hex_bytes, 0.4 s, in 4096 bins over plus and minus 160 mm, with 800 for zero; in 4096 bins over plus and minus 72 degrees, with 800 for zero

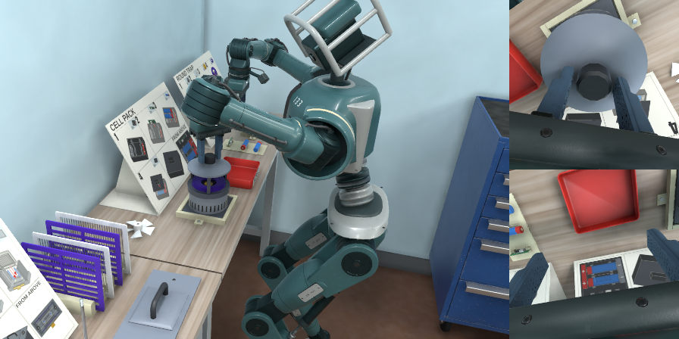R -16 581 1491, 0 100 0, -20 0 -98, 110. L -85 629 1259, 0 100 0, -80 0 -60, 45. Base. Camera 807, 3 47 88, 100 -7 0

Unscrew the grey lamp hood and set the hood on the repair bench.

8008008008008008000008008008007FF804CFE97E800800800
